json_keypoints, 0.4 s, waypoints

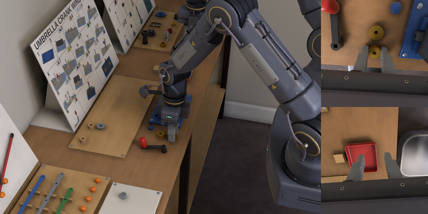R 493 -353 110, 0 0 -100, -100 -3 0, 38. L 455 34 10, 0 0 -100, 3 -100 0, 23. Base. Camera 147 1218 1010, 23 -77 -59, -96 -29 1
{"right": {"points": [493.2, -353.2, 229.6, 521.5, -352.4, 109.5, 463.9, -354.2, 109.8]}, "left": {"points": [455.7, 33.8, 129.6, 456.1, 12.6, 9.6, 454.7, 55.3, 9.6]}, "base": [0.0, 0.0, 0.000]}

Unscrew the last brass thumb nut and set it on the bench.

{"right": {"points": [493.3, -352.8, 230.0, 521.6, -352.0, 109.9, 464.0, -353.8, 110.2]}, "left": {"points": [455.7, 34.0, 130.0, 456.8, 5.1, 10.0, 454.6, 62.8, 10.0]}, "base": [0.5, -0.3, 0.000]}
